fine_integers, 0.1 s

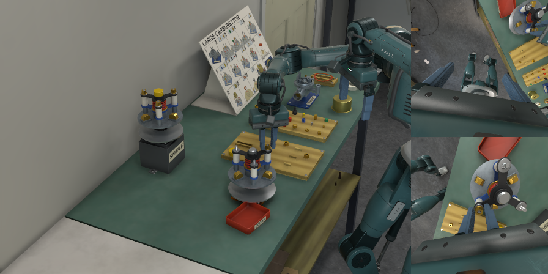R 490 -128 169, 0 0 -100, 99 -10 0, 23. L 340 93 393, 0 0 -100, 0 -100 0, 110. Base. Camera 1136 1393 1198, -24 -82 -52, -96 29 -2
48972,-12785,16910,-23318,-21027,-42,2301,33988,9312,39265,31396,0,1,11000,0,0,0

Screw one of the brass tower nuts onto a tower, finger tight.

48881,-12722,16944,-17371,-26147,-37,2301,33986,9315,39263,31396,0,2,11000,-8,-3,-2
